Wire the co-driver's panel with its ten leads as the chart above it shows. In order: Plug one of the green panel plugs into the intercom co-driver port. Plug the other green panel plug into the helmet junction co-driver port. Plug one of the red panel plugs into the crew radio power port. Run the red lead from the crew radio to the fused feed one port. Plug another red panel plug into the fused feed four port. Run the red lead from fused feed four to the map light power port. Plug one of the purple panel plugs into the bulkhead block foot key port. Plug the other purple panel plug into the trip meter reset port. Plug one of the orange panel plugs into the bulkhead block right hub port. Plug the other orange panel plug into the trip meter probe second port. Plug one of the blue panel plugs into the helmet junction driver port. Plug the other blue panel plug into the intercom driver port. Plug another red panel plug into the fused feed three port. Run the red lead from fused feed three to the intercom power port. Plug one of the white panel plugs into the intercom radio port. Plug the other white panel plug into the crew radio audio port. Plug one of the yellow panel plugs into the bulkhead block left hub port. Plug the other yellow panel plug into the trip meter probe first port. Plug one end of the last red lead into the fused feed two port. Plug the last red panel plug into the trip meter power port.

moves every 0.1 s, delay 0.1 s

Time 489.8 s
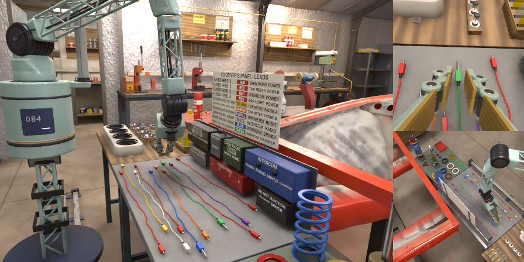C513 R464599573479577560595501532024e462417527

R499509504498496498500
R499504502499498499500
R500501501
R500500500
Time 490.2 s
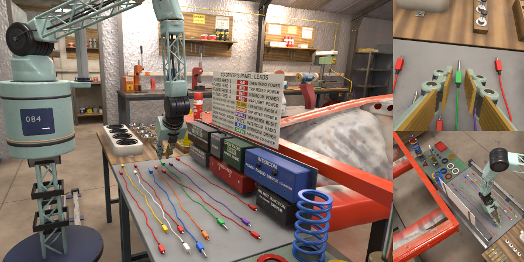C513 R463603575477579557593500538024e464420531

hold
R500501500
R500505501500499500500
R500510502500497500500
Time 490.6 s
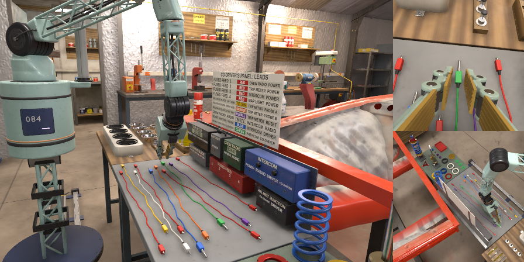C513 R463603575477579557593500538024e464420532

R500515503500496500500
R500518503500497500500
R500515502
R500510501
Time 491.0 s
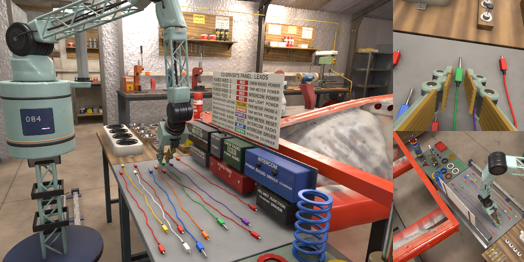C513 R463611576474578556591500542024e467428533

R500504500
hold
hold
R500500500500499500476
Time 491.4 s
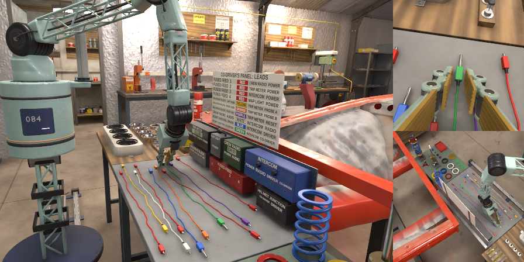C513 R463612576474579556591500542024e468428533

hold
hold
hold
hold
hold
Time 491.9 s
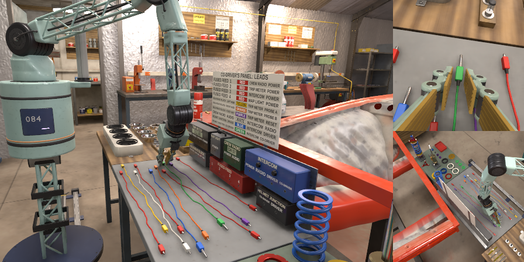C513 R463612576474579556590500543024e468429533

hold
hold
hold
hold
R500497500
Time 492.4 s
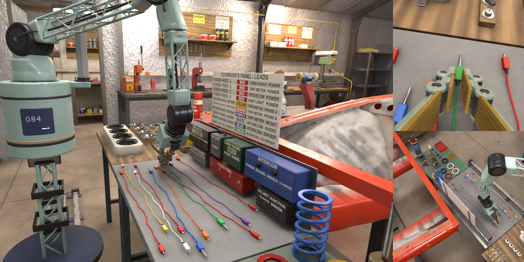C513 R463612576474579556590500543013e468429533

R500493499500501500500
R500487495499503500500
R499482490500504500500
R498479480500506500500
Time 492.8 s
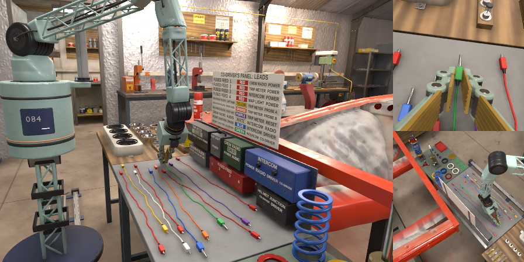C513 R463606574476579556592500539013e465423531

R497478470501508501500
R497478460501511501500
R498479454501512501500
R500482452501513501500
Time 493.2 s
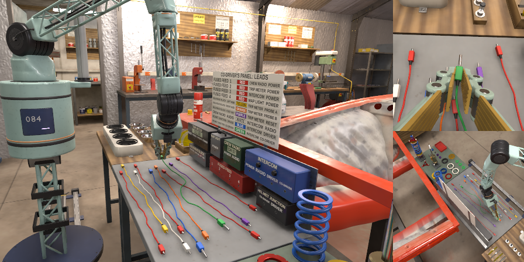C513 R462598560484579559597500526013e459416520

R505486451500513501500
R511491451500513500500
R516496451499513500500
R520499451499513500500
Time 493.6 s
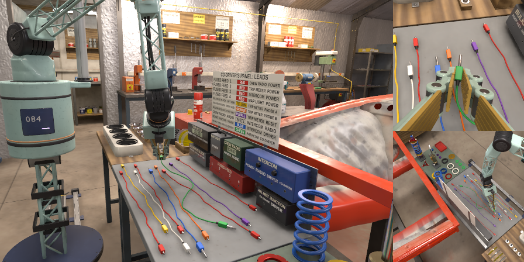C513 R466592536497578562600500504013e446411497

R522500451499513500500
R523501450499513499500
R523501450499514499500
R523500451499514499500
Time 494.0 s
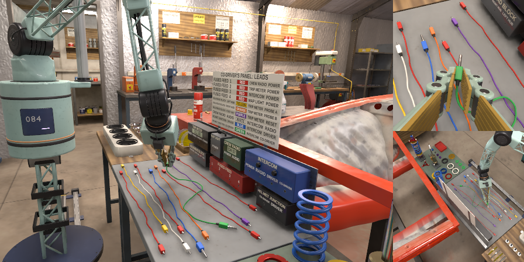C513 R476592514508578561599502485013e439414484

R523500451499515498500
R523500451499515498500
R524500451499514499500
R526499452499514499500
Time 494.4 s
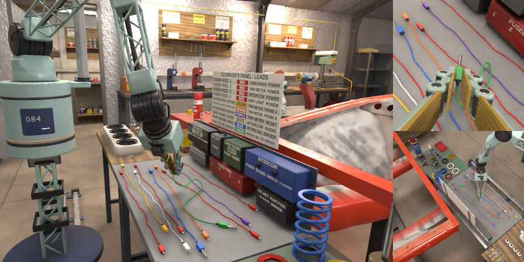C513 R486592493520578559594502465013e433418474

R528498453499515499500
R530496456498515498500
R533495458498514498500
R536493460498515499500
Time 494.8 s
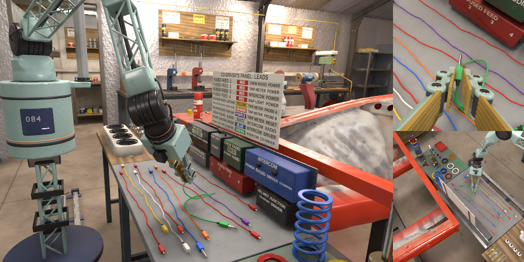C513 R497591475530579554586502449013e430421469

R538491461499515499500
R539491462498515498500
R540491462498515497500
R540491462498515498500
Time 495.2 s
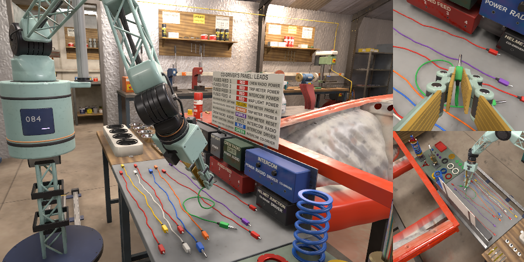C513 R515587456541579546573502431013e429425466

R539491462499515498500
R539491462499515498500
R540491463498515497500
R540492468498514498500
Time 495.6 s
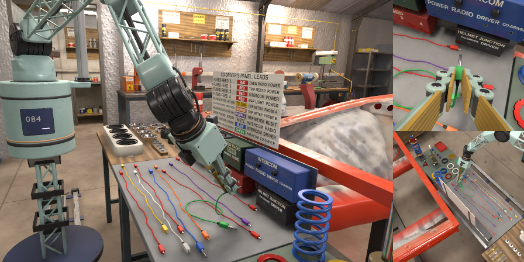C513 R531583439549579537557503418013e430431465

R539495476498513498500
R537498486498511498500
R533500496498509497500
R528502503498507498500
